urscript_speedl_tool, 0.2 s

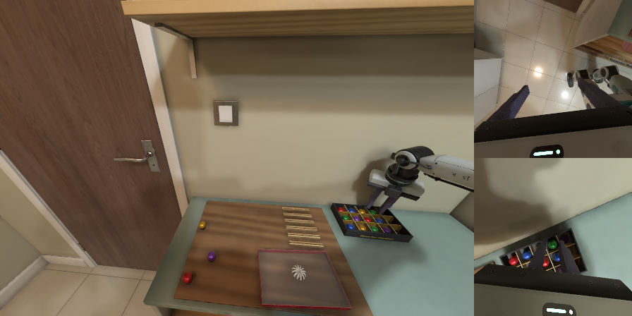R 546 478 444, 15 97 19, 80 0 -60, 30. L -445 335 -47, 0 100 0, 93 0 36, 128. Base. Head -21 30. Camera 530, 0 50 87, 100 0 0

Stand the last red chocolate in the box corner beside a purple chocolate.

speedl(in_tool([-0.028, -0.041, -0.115, -0.01, 0.00, 0.04]), a=5) # right
rq_move(196) # right
speedl(in_tool([0.000, 0.000, 0.000, 0.00, 0.00, 0.00]), a=5) # left
rq_move(0) # left
set_base([0.000, 0.000, 0.00])
set_head([0.00, 0.00])
